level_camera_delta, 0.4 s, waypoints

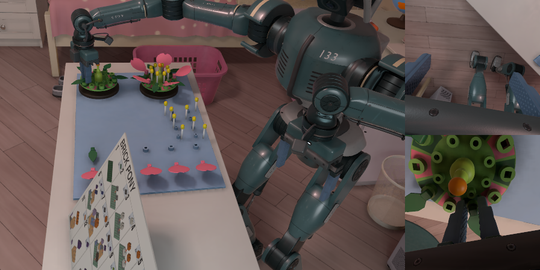R -324 791 1291, 0 100 0, 64 0 -77, 16. L 271 600 656, 0 100 0, -64 0 77, 110. Base. Camera 858, 6 61 79, 99 -10 0

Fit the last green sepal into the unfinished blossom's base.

R502481492500496500526 L500500500 B500500500
